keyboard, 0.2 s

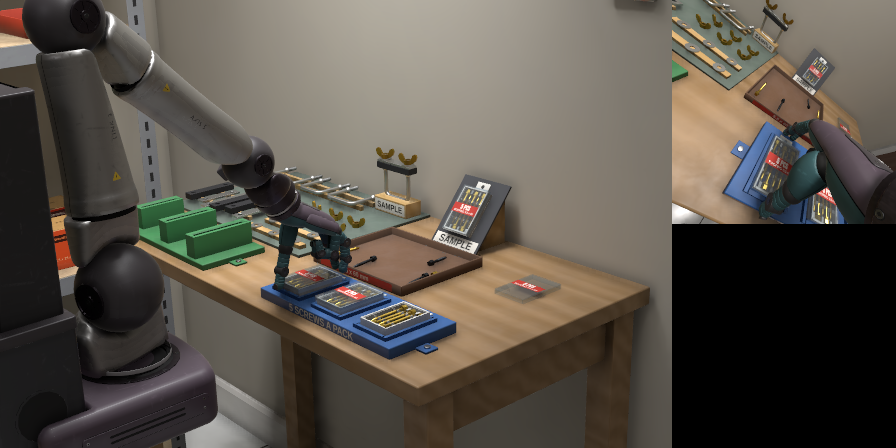R -67 613 1573, -1 100 1, 78 1 62, 96, tips 15 -12 123, 24 106 124, 6 107 125, -10 41 62, -22 39 57. Base. Camera 653, -1 32 95, 100 4 0

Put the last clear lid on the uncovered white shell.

> ring 0 0 1 little 1 0 1
